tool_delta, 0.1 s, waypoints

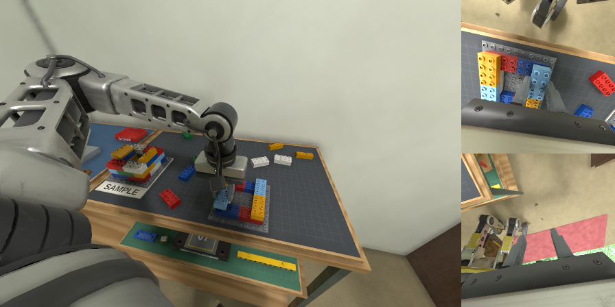R 434 222 -9, 0 100 0, 97 0 -24, 48. L -20 332 267, 0 100 0, -97 0 24, 30. Base. Camera 406, 0 59 81, 100 0 0

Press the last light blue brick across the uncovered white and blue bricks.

R500500500500501499500 L498500508499500499470 B500500500
